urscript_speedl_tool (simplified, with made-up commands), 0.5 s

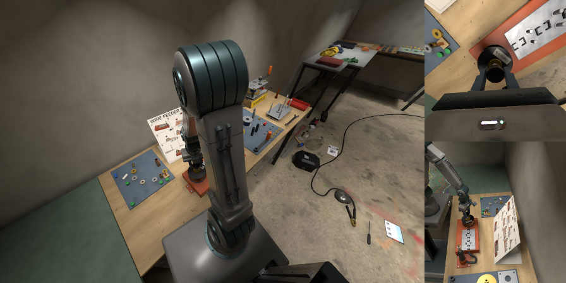R -82 610 403, 0 100 0, 97 0 24, 39. Base. Camera 765, 0 73 68, 100 0 0

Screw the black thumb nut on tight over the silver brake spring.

speedl(in_tool([-0.002, 0.002, 0.000, 0.00, -0.01, 1.98]), a=5)
rq_move(172)
set_base([0.000, 0.000, 0.000])
